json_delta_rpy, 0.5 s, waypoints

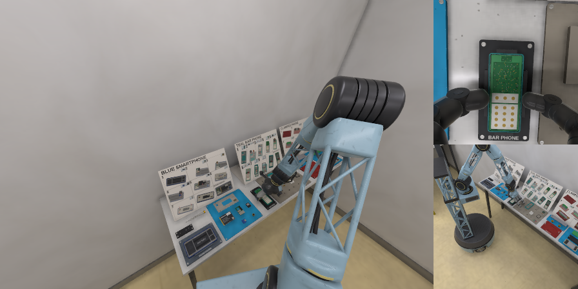R 554 -202 844, 24 9 -97, 36 -93 0, 42, tips 0 -34 158, 30 124 157, 0 32 160, -30 124 157. Base. Camera 28 189 1635, 82 -13 -56, -16 -99 0

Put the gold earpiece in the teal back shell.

{"arm": {"position": {"x": 29.0, "y": -87.7, "z": 11.3}, "rotation": {"roll": -0.8, "pitch": -1.4, "yaw": -1.5}, "grip": 0.09, "thumb": {"thumb_x": 0.0, "thumb_y": 15.1, "thumb_z": 0.1}, "index": {"index_x": 0.0, "index_y": 0.5, "index_z": -0.5}, "middle": {"middle_x": 0.0, "middle_y": -13.5, "middle_z": 0.1}, "ring": {"ring_x": 0.0, "ring_y": -0.1, "ring_z": 0.1}}, "base": {"forward": 0.2, "left": 0.0, "turn_left": 0.0}}
